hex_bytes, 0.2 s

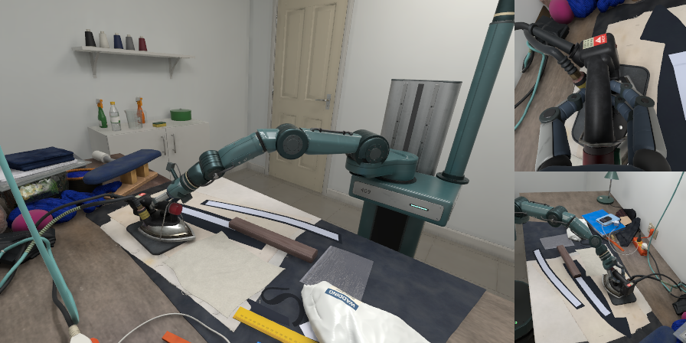R -294 393 712, -77 63 8, 35 31 88, 21, tips 0 -22 121, 10 17 124, -10 11 123. Camera 485, 1 36 93, 100 -3 0

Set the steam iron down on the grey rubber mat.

7F38068137F37FE807EE28006E78988009178918008E2881
